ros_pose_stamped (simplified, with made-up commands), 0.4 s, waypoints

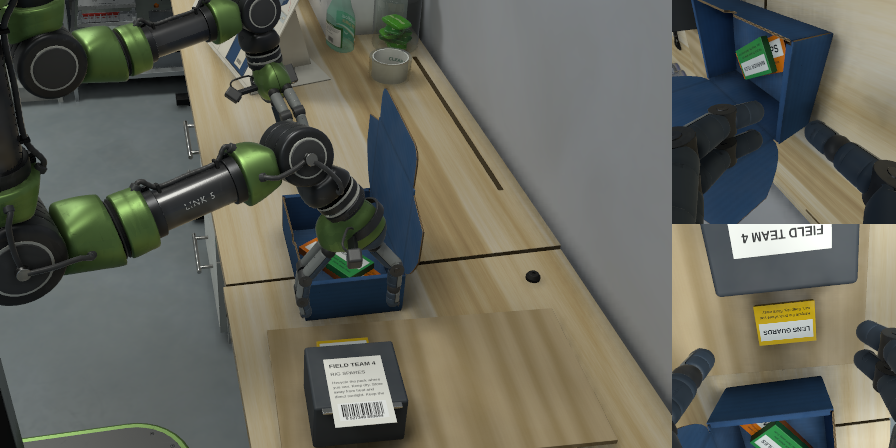R 459 -151 123, -1 -10 -100, -100 8 0, 103, tips 0 -61 145, 12 59 146, -12 59 147. L 459 237 134, 26 -68 -69, 0 71 -71, 30, tips 0 24 145, 12 -23 147, -12 -23 146. Base. Camera 224 -1029 922, 19 78 -60, 98 -21 3
right_pose: {position: {x: 0.4592, y: -0.1513, z: 0.1230}, orientation: {x: 0.678, y: -0.733, z: 0.034, w: 0.035}}
right_gripper: {position: 0.1029}
right_thumb: {thumb_x: 0.0000, thumb_y: -0.0607, thumb_z: 0.1453}
right_index: {index_x: 0.0115, index_y: 0.0593, index_z: 0.1464}
right_middle: {middle_x: -0.0115, middle_y: 0.0593, middle_z: 0.1466}
left_pose: {position: {x: 0.4592, y: 0.2373, z: 0.1336}, orientation: {x: -0.052, y: 0.916, z: -0.378, w: 0.121}}
left_gripper: {position: 0.0298}
left_thumb: {thumb_x: 0.0000, thumb_y: 0.0240, thumb_z: 0.1454}
left_index: {index_x: 0.0115, index_y: -0.0229, index_z: 0.1468}
left_middle: {middle_x: -0.0115, middle_y: -0.0229, middle_z: 0.1462}
base: {forward: 0.0000, left: 0.0000, turn_left: 0.000}

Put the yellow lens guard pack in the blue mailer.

right_pose: {position: {x: 0.4598, y: -0.1484, z: 0.1232}, orientation: {x: 0.678, y: -0.733, z: 0.035, w: 0.037}}
right_gripper: {position: 0.1039}
right_thumb: {thumb_x: 0.0000, thumb_y: -0.0610, thumb_z: 0.1452}
right_index: {index_x: 0.0115, index_y: 0.0594, index_z: 0.1463}
right_middle: {middle_x: -0.0115, middle_y: 0.0602, middle_z: 0.1461}
left_pose: {position: {x: 0.4597, y: 0.2404, z: 0.1324}, orientation: {x: -0.052, y: 0.916, z: -0.379, w: 0.121}}
left_gripper: {position: 0.0301}
left_thumb: {thumb_x: 0.0000, thumb_y: 0.0239, thumb_z: 0.1451}
left_index: {index_x: 0.0115, index_y: -0.0228, index_z: 0.1469}
left_middle: {middle_x: -0.0115, middle_y: -0.0235, middle_z: 0.1460}
base: {forward: 0.0000, left: 0.0022, turn_left: 0.000}
